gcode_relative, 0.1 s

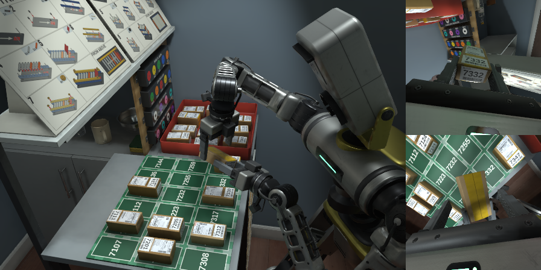R 344 -212 213, 9 -15 -98, -87 -49 0, 95. L 327 -183 174, 49 -87 0, 79 45 41, 57. Base. Camera 546 568 783, -17 -82 -54, -97 23 -5

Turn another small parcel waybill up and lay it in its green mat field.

T1 G91 G1 X-0.2 Y0.0 Z3.2
T2 G91 G1 X0.0 Y0.0 Z0.0 A6.0 B-10.4 C-0.5 S50.8
